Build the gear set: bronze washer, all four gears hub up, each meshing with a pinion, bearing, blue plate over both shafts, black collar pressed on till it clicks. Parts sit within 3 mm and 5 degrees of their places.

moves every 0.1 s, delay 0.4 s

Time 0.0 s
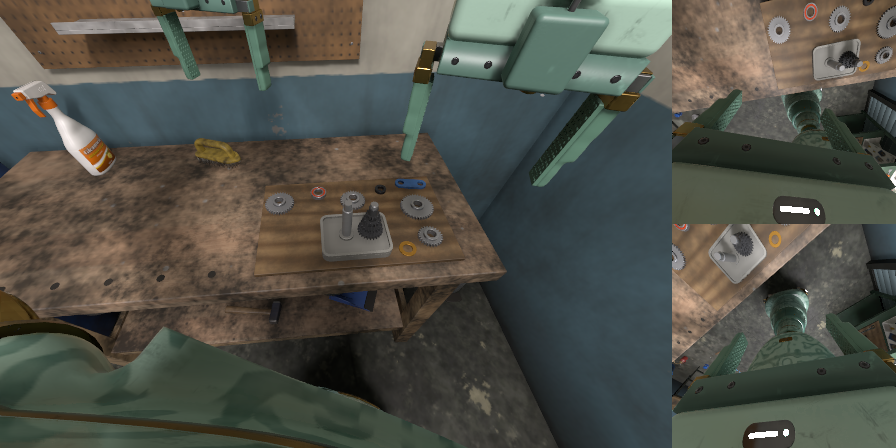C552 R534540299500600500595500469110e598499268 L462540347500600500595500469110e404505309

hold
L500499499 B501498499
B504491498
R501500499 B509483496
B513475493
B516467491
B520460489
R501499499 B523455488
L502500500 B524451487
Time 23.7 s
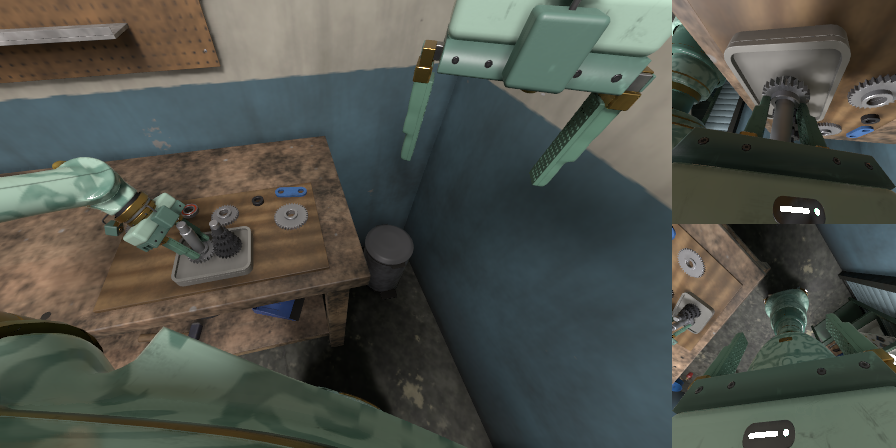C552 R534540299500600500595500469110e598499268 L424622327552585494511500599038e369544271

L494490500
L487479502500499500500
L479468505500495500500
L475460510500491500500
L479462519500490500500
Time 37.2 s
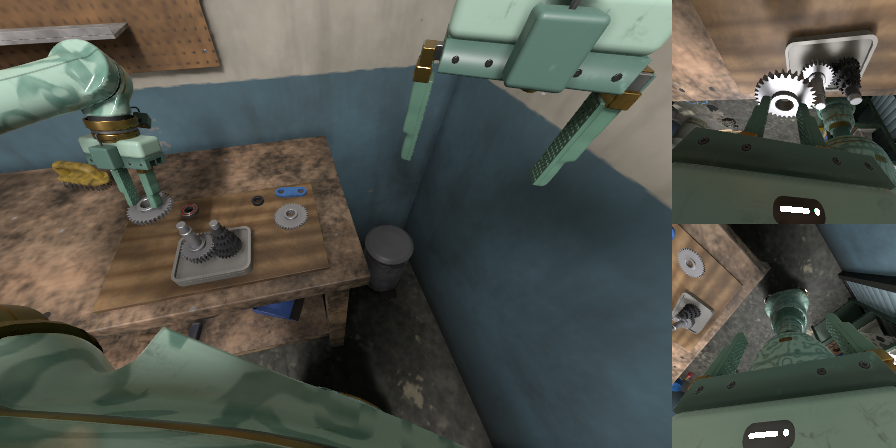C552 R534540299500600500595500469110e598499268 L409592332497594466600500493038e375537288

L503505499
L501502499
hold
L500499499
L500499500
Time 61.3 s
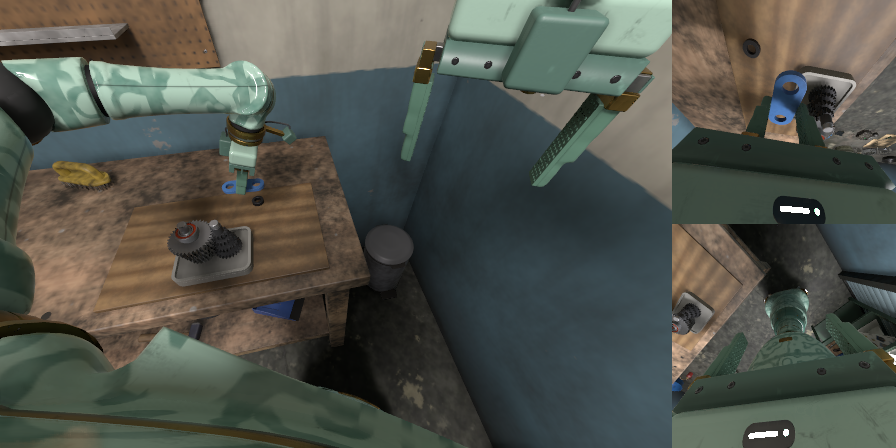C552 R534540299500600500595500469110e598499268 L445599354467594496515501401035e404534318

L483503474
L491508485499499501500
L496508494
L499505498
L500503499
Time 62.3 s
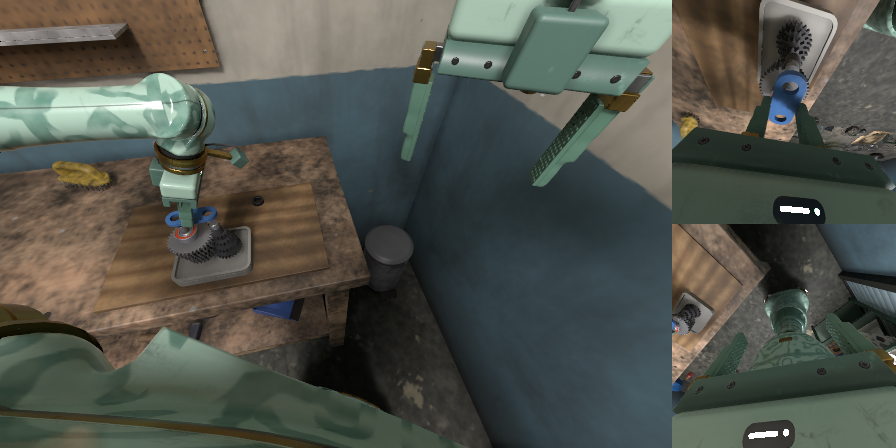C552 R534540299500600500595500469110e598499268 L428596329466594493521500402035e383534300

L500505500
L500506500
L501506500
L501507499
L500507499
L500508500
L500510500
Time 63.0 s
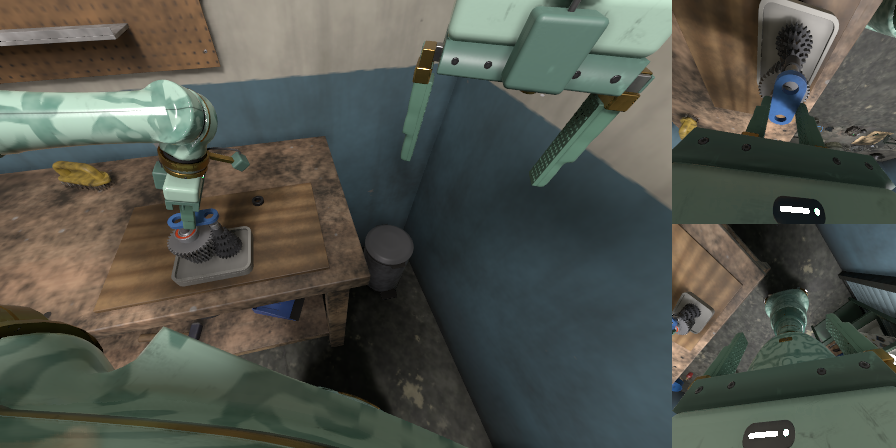C552 R534540299500600500595500469110e598499268 L428598329466594493521500402035e384534300

L500507500
L500504500
hold
L500501500
hold
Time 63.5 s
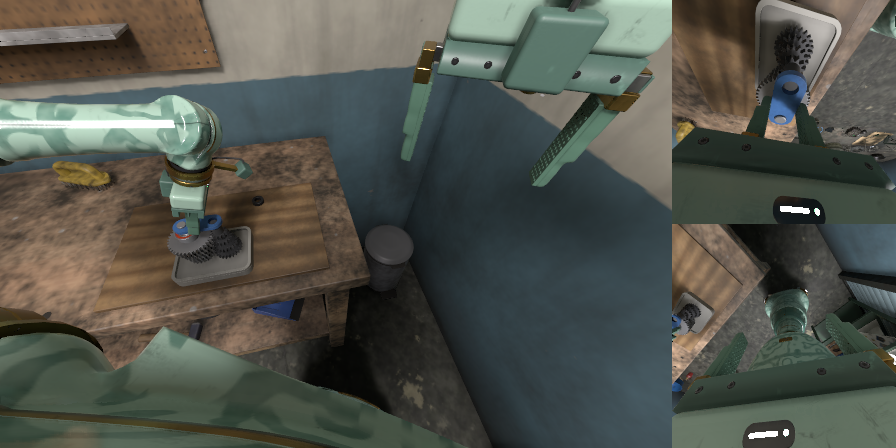C552 R534540299500600500595500469110e598499268 L428602329466594493521500402035e384536301

hold
L500500499500500500511
hold
hold
hold
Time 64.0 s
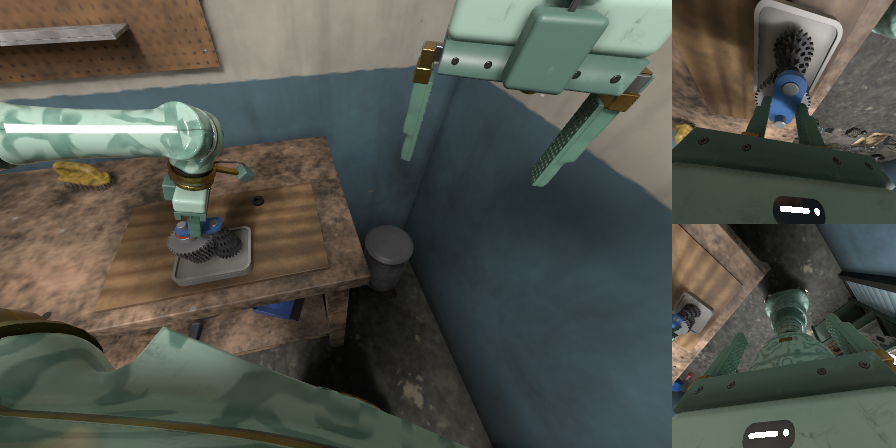C552 R534540299500600500595500469110e598499268 L428604329467594493521500402035e384537301

L500498500
L501489501
L502481505
L506482517500498500500
L510489531500495500500
L514500542500493500500
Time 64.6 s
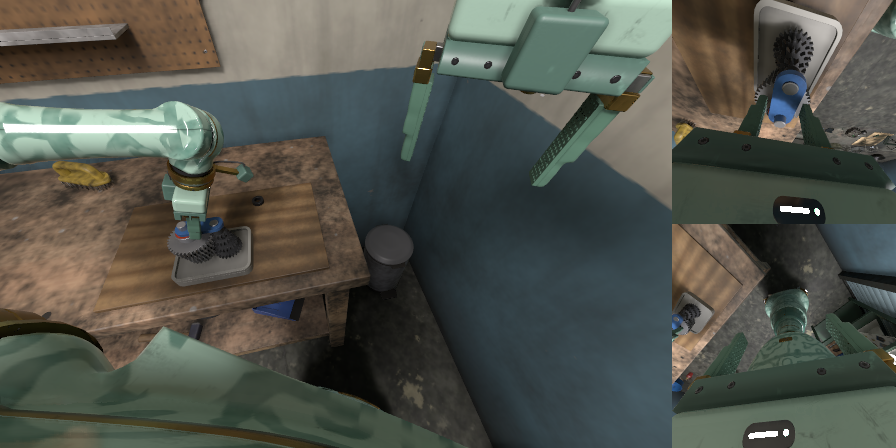C552 R534540299500600500595500469110e598499268 L428604329467594493521500402046e384537301

L516510547500492500504
L516517549500492500500
L515522547501492500500
L515528545501492500500e539513524
L514532542501492500500e542517522
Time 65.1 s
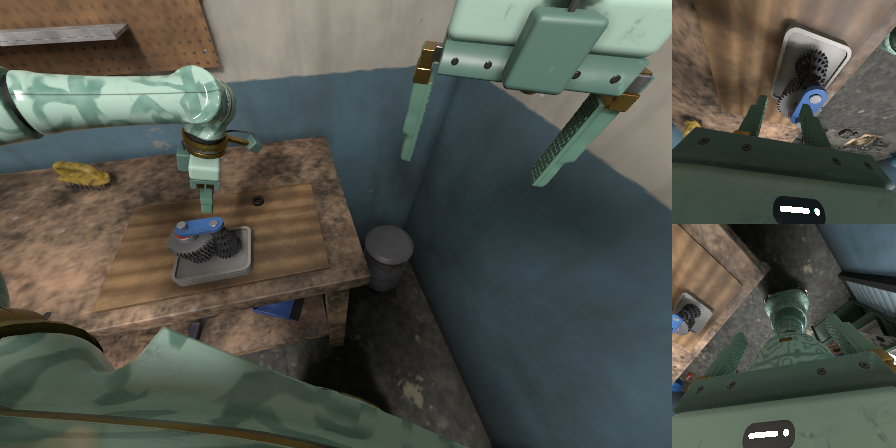C552 R534540299500600500595500469110e598499268 L432598341467594490527500404046e391533308

L512537536502493500500
L510540529502494499500
L505534517502496499500
L502526507
L500517502501500500500
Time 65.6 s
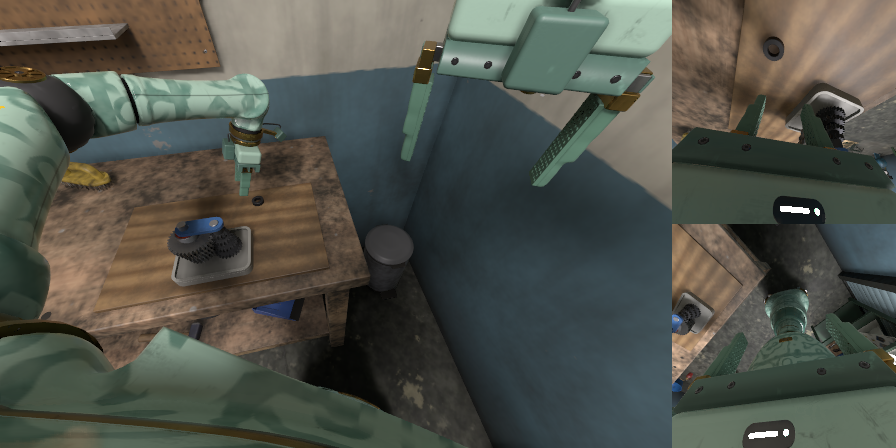C552 R534540299500600500595500469110e598499268 L441613368469594484544499410050e412539322

L500510500
L500504500
L500502500
hold
hold
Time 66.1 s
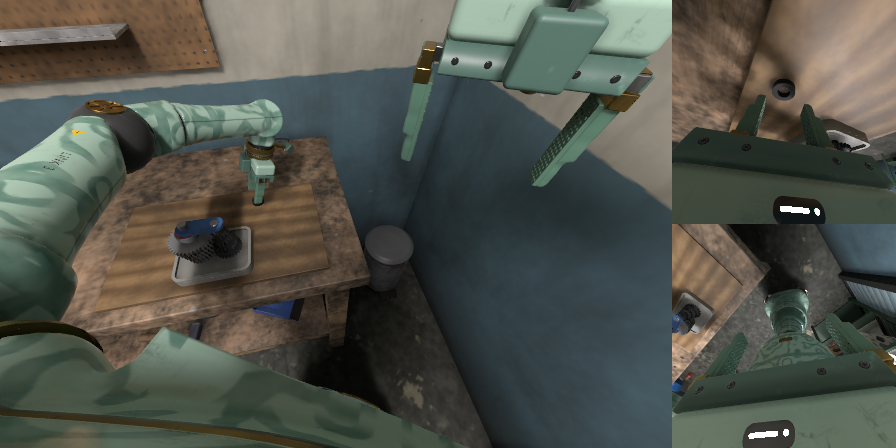C552 R534540299500600500595500469110e598499268 L443627375470594483548499412050e425550326

hold
L499505501
L498510502
L498511501
L500508500
L500505500
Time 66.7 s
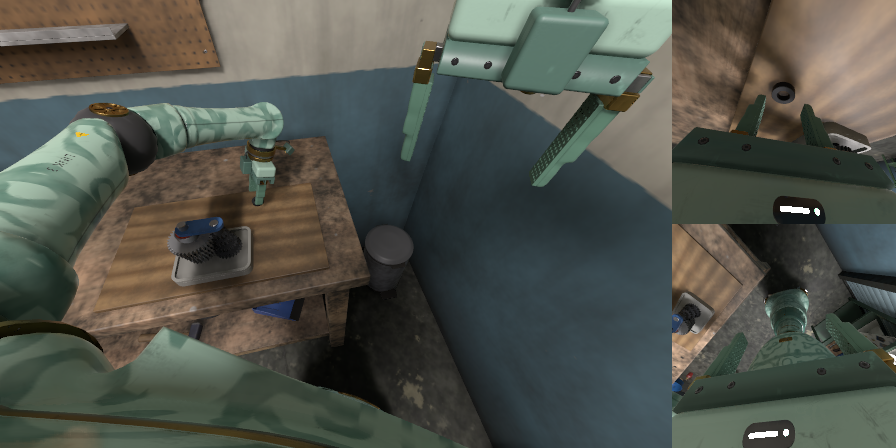C552 R534540299500600500595500469110e598499268 L443628375470594483548500412050e425551326

L500502499
L500501499
L500501500500500500468
hold
hold
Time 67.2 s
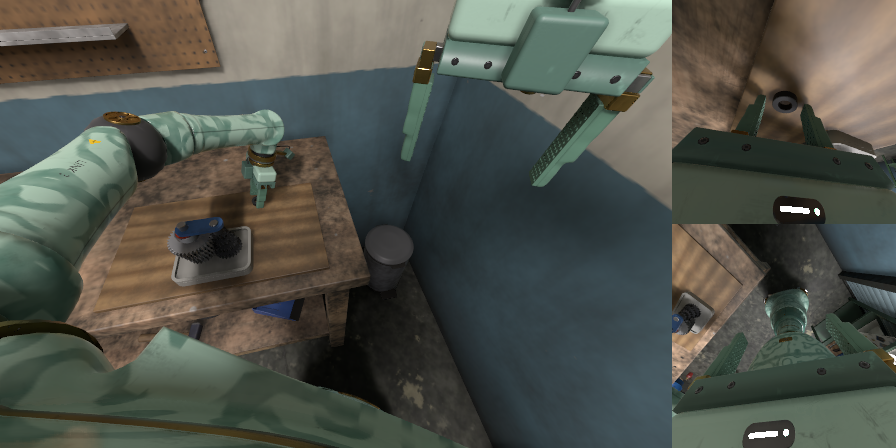C552 R534540299500600500595500469110e598499268 L442633376470594483548500412050e427554326

hold
L499497499
L499489498500499500500
L499478496500497500500
L496467489500490500500
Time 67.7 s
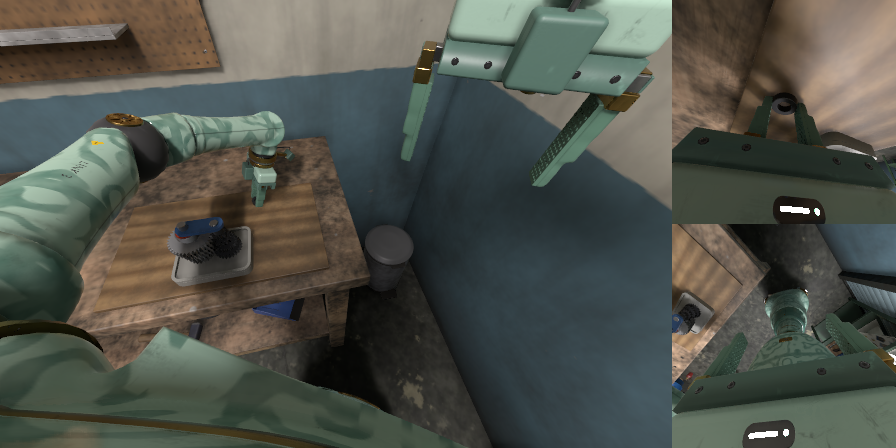C552 R534540299500600500595500469110e598499268 L442634376470594483548500412032e427554326

L492460481500482500500
L488459473500478500500e467469491
L486461467499477500500
L484464463498477500500
L484467462498477500500
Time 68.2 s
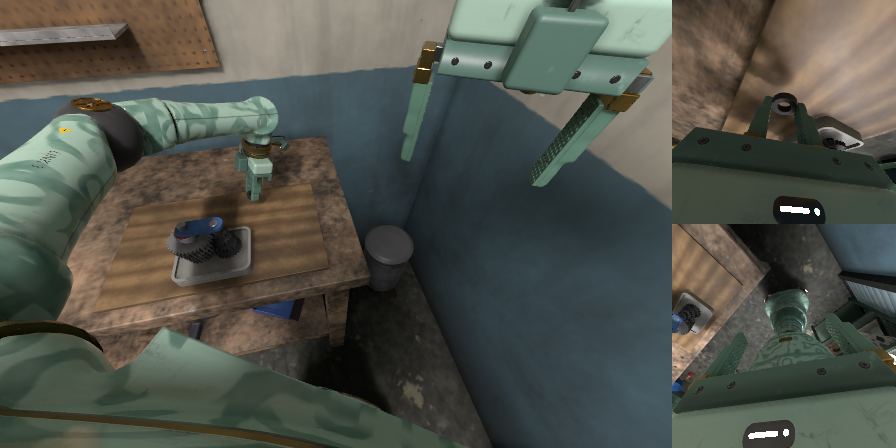C552 R534540299500600500595500469110e598499268 L441623372472594481557501418032e422549325

L483469460498476500500
L482471458499476500500
L481474457499477500500
L481478456498478500500
L482485458498480500500
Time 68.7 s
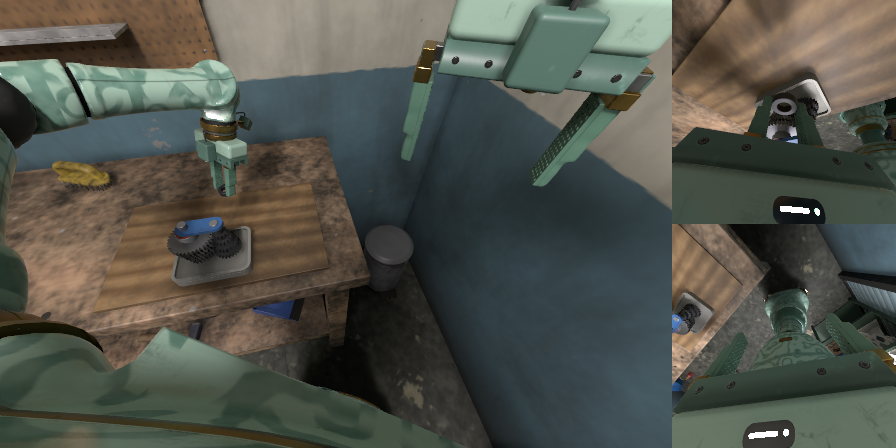C552 R534540299500600500595500469110e598499268 L434603354482594472585501448032e402534317

L484493462498484500500
L489502474499491500500
L494508486
L498508494499500501500
L499506498
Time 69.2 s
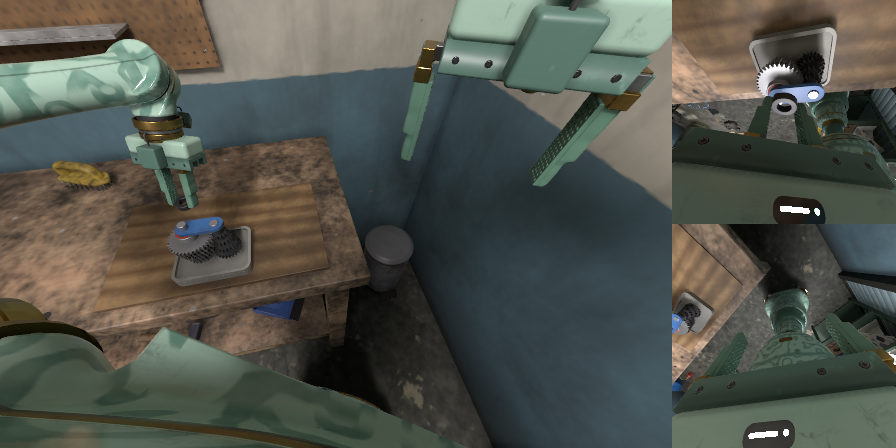C552 R534540299500600500595500469110e598499268 L424592332495594467599500485032e382532298

hold
L500501499
hold
L500500500
hold
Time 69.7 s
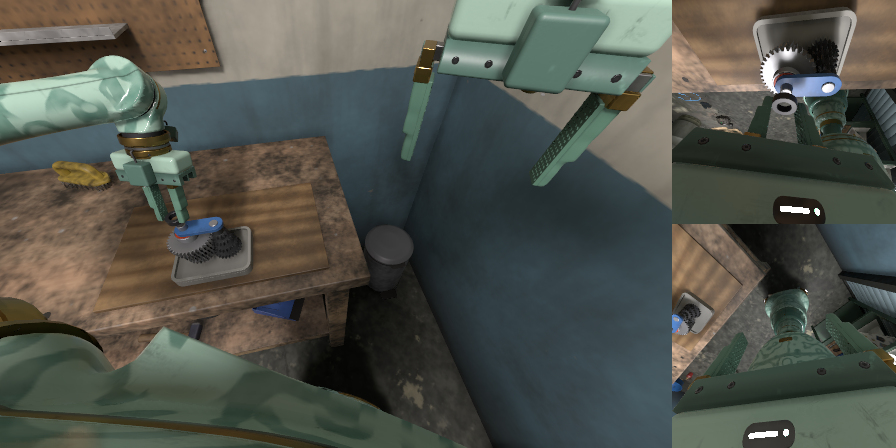C552 R534540299500600500595500469110e598499268 L422596326496594466599501490032e377535291

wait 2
L500503500
L501506500
L501507500
L500506500
L500506500
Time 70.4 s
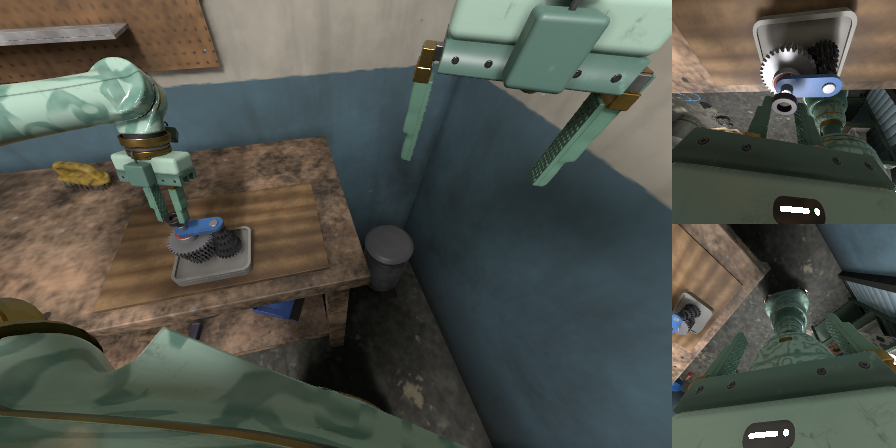C552 R534540299500600500595500469110e598499268 L422596327496594466599500490032e377535291

L500507499
L500506500
L500504500
L500502500
L500501500
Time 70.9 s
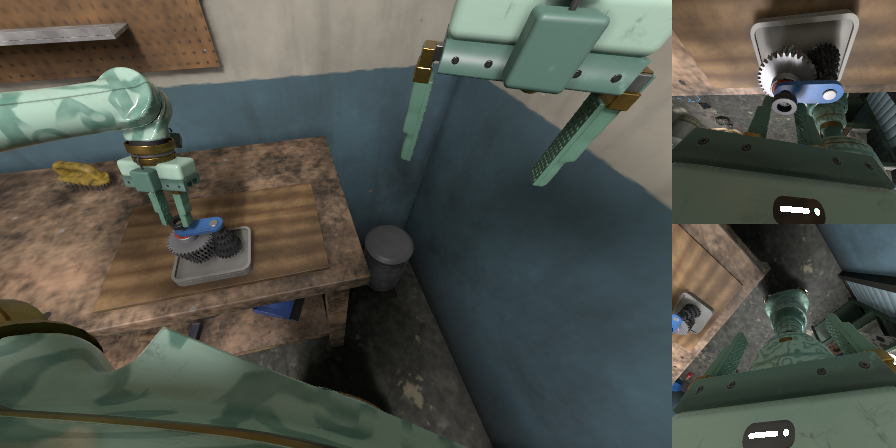C552 R534540299500600500595500469110e598499268 L422599327496594466599500490032e378536292

hold
hold
L500500500500500500511
hold
hold
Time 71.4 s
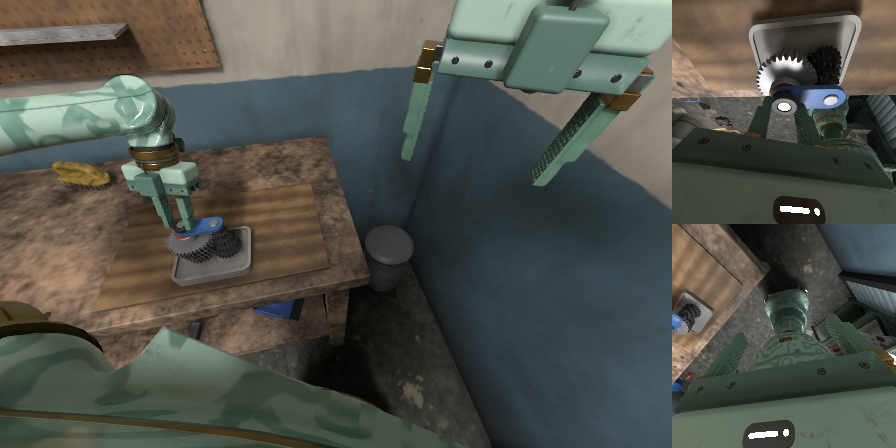C552 R534540299500600500595500469110e598499268 L422602327496594466599500490032e378536292

hold
L500499499
L500494497
L500490495
L499491496
L499494497
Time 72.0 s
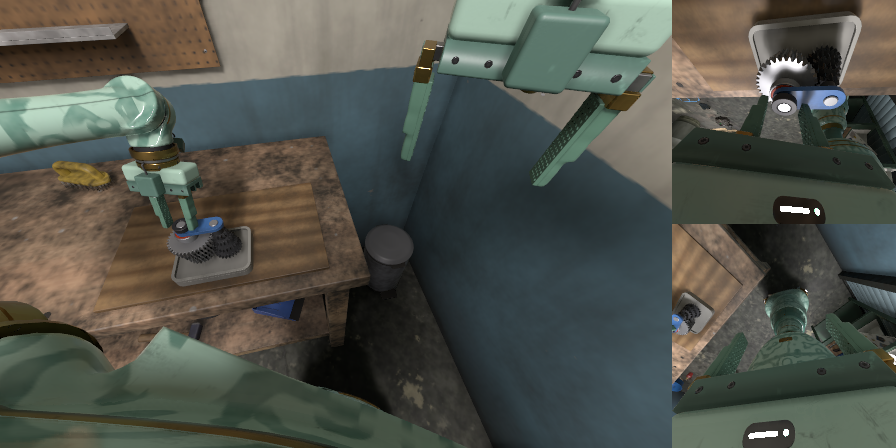C552 R534540299500600500595500469110e598499268 L422602327496594466599500490043e378536292

L500497499
L500498499
hold
hold
L501499500500500500478
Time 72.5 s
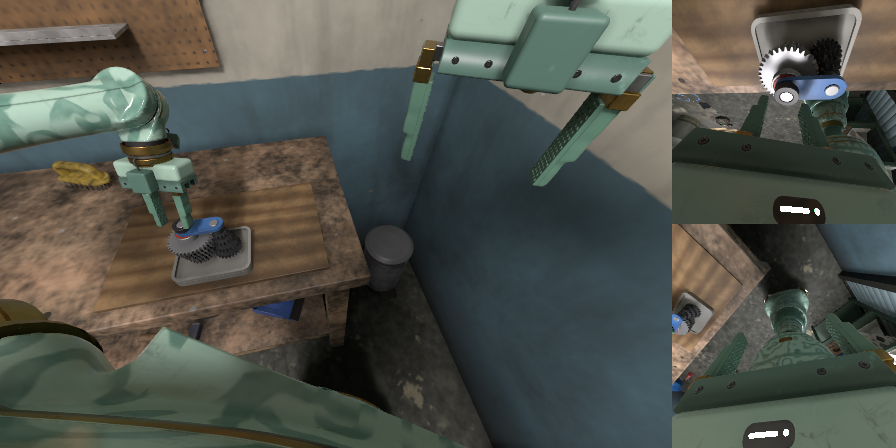C552 R534540299500600500595500469110e598499268 L422598325496594466599500490043e377536290

hold
L500500500
hold
hold
L500502499
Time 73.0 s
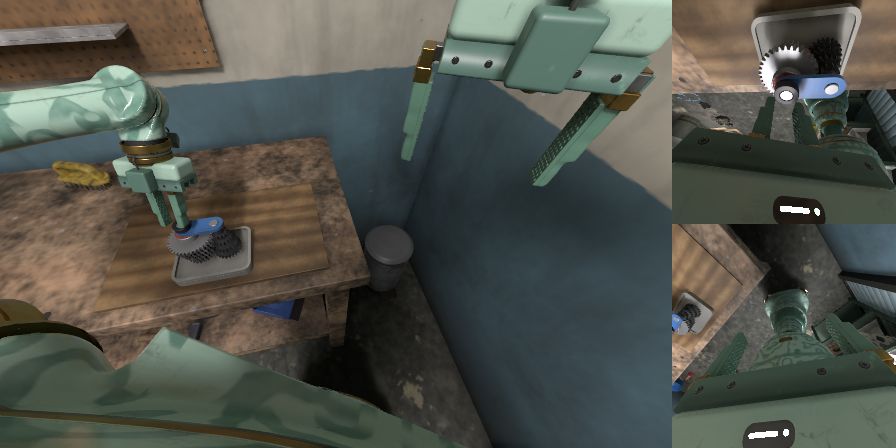C552 R534540299500600500595500469110e598499268 L422598325496594466599500490021e377536290

L500504499
L500505500
L500505500
L500506500
L500508500
L500510500
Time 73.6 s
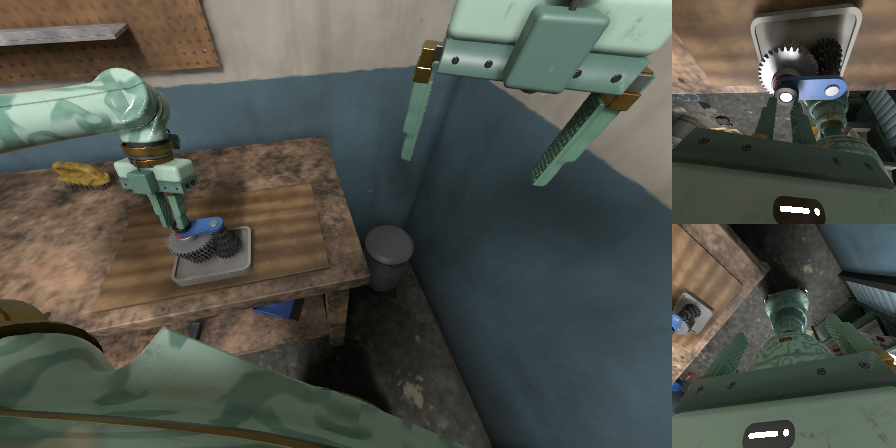C552 R534540299500600500595500469110e598499268 L422599325496594466599500490021e377536290

L500512500
hold
hold
hold
L500507500
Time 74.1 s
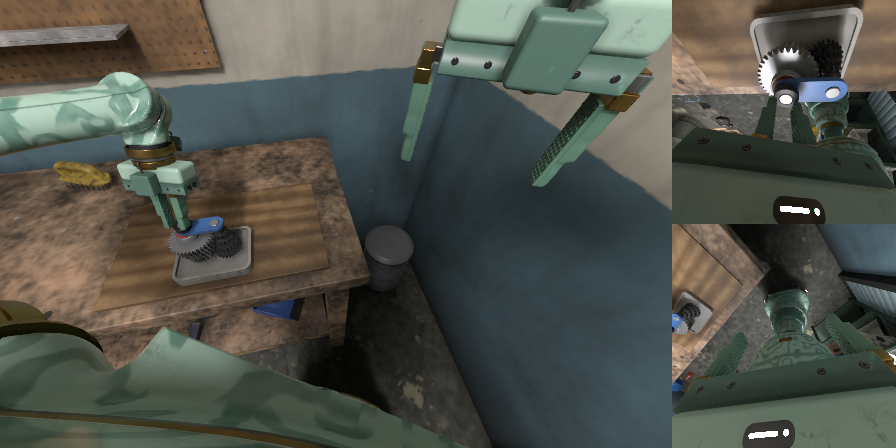C552 R534540299500600500595500469110e598500269 L422600326496594466599500489021e377537292

L500503500
L500498500
L500495500501500500524
L500494500
hold
hold
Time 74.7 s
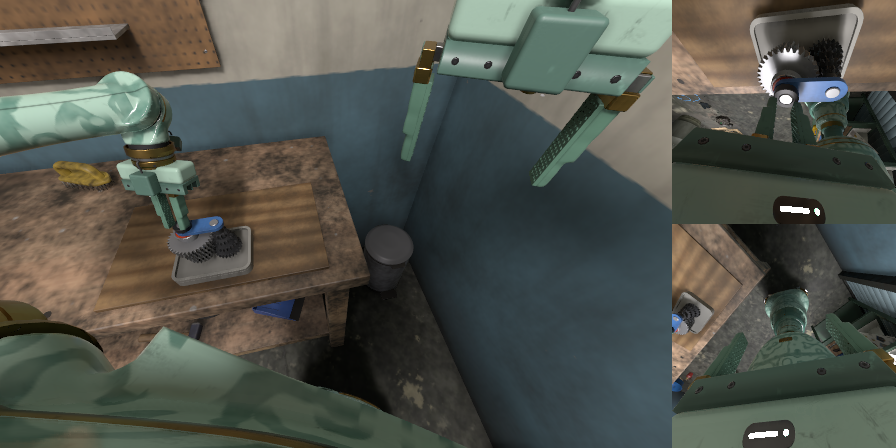C552 R534540299500600500595500469110e598499269 L422600325496594466599500490021e377537291

L500501500
L500504500
L500507501
L500506501
L501504501
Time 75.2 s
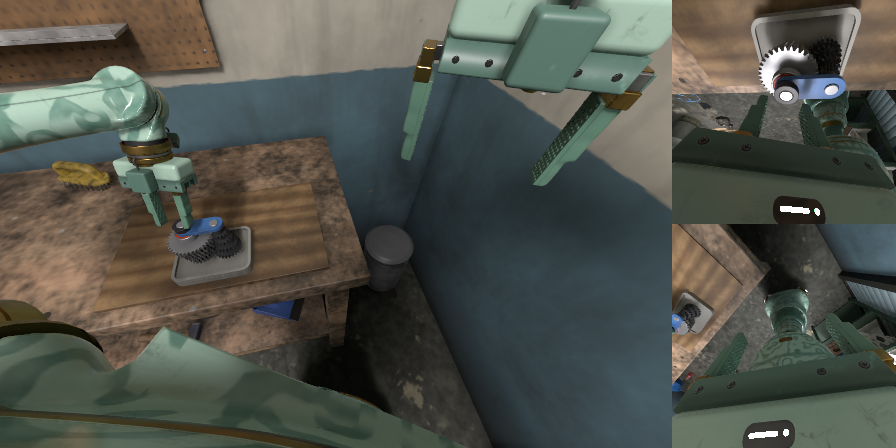C552 R534540299500600500595500469110e598499268 L422598325496594466599500490045e377536290

hold
L500501500
L500500500500500500479
hold
hold
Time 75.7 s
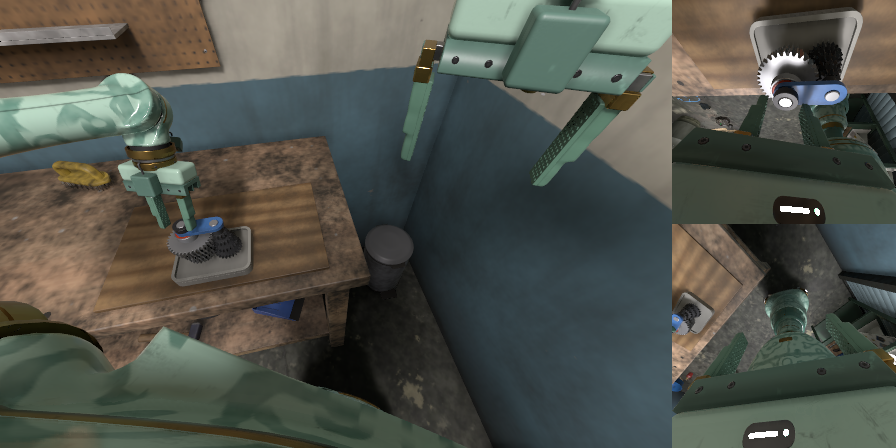C552 R534540299500600500595500469110e598499268 L422601326496594466599500490045e377537291

hold
hold
L500498499
L500497499
L500496500
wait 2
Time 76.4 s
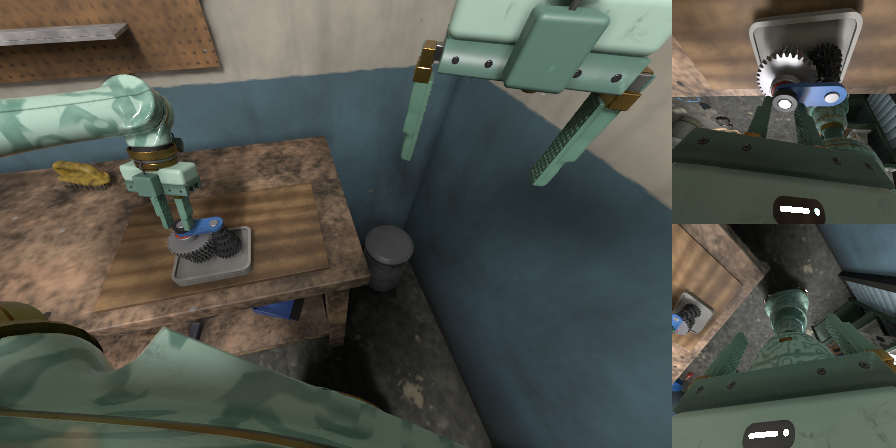C552 R534540299500600500595500469110e598499268 L422601326496594466599501490032e377537291

L500497500
L500498500500500500524
hold
L500499499
hold
L500499499
L500491499
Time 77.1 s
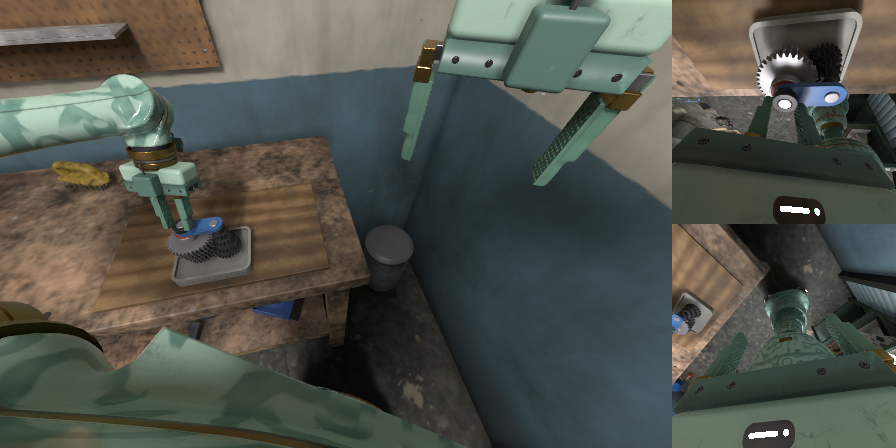C552 R534540299500600500595500469110e598499268 L422601326496594466599500490043e377537291

L500481499
L502472497
L503465495
L505464493
L506467491
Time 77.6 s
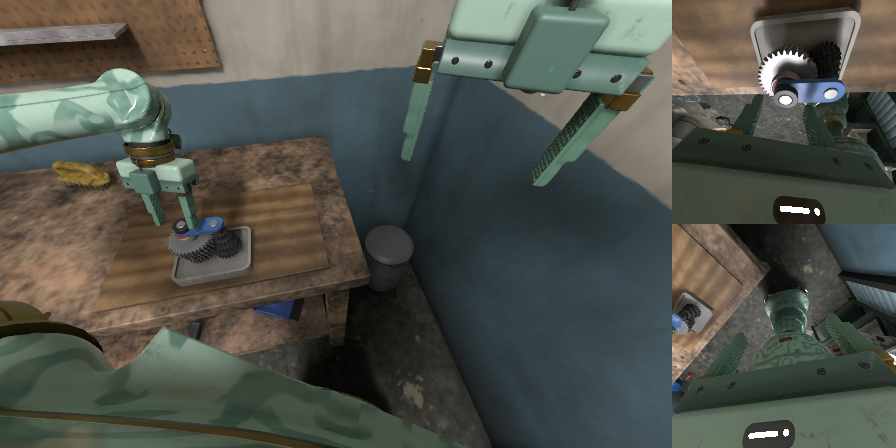C552 R534540299500600500595500469110e598499268 L422598326496594466599500490056e377536291

L506474491e501491499
L505483493e501488498
L503492496e501491499
L501497498e500496499
hold
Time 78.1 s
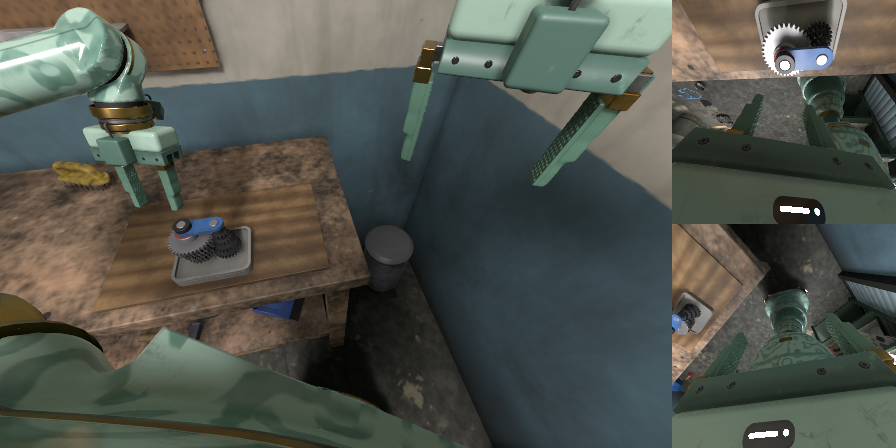C552 R534540299500600500595500469110e598499268 L424581323496594467599500490056e376534289

hold
hold
hold
hold
hold
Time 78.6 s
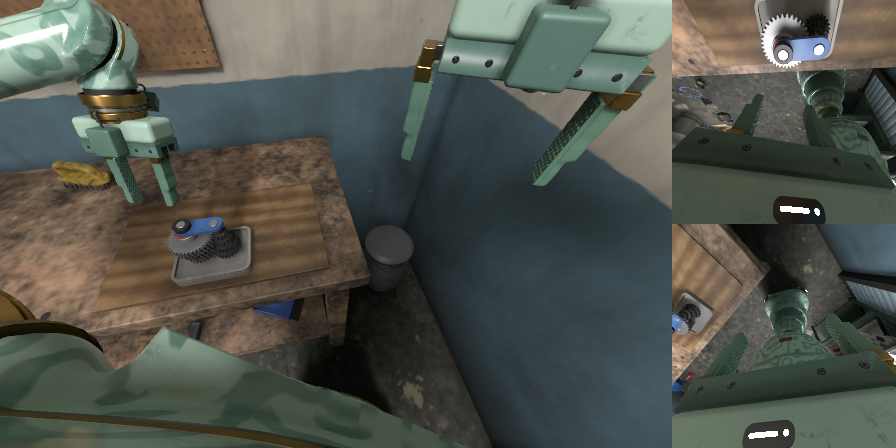C552 R534540299500600500595500469110e598499268 L425578321496594466599500489056e376530289

hold
hold
hold
hold
hold
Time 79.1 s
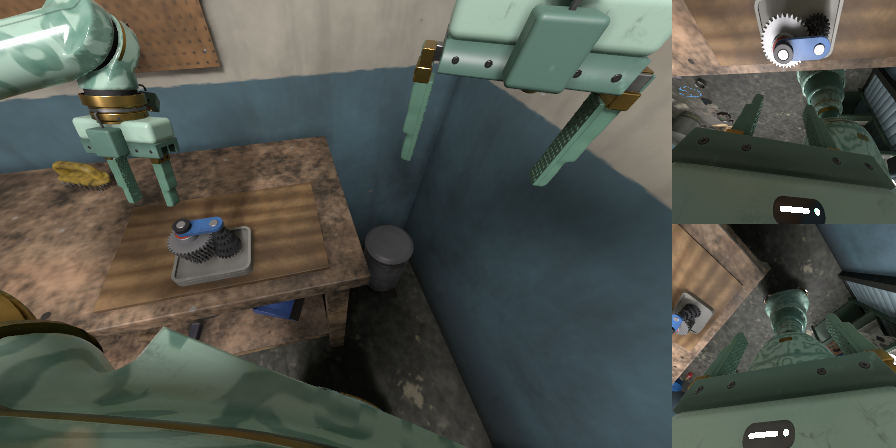C552 R534540299500600500595500469110e598499268 L425578321496594466599500489056e377530289

hold
hold
hold
hold
hold
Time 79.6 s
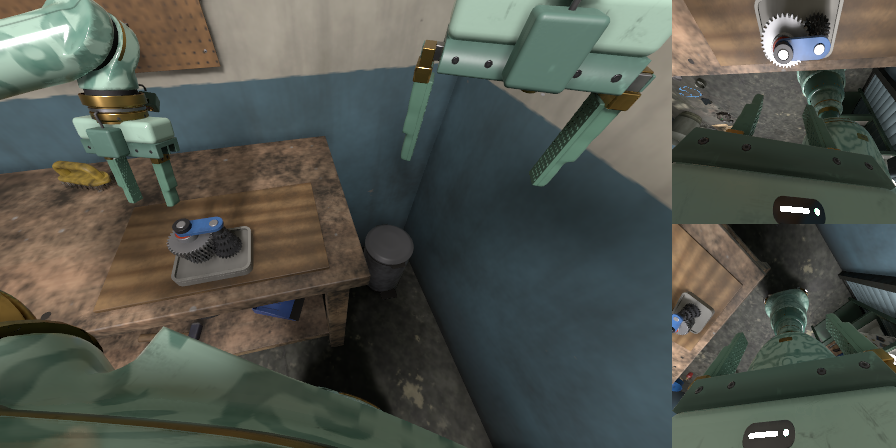C552 R534540299500600500595500469110e598499268 L425578321496594466599500489056e377530289

done
